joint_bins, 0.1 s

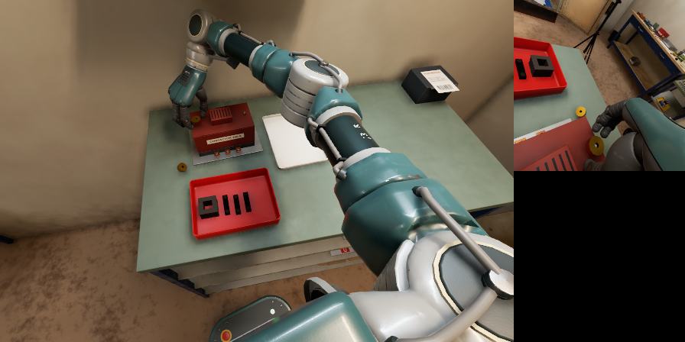R joints 77 18 -73 41 109 -92 -95, 631 -72 119, -1 1 -100, -43 90 1, 38, tips 15 20 125, 24 73 125, 6 73 125, -10 40 66, -22 39 59. Torso joints 778. Base. Head -24 57. Camera 119 -32 606, 49 -22 -84, -41 -91 0

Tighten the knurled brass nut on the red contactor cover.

128 129 128 129 128 128 128 47 128 131 128 128 125 128 128 125 128 128 128 128 128 128 128 128 128 128 128 128 128
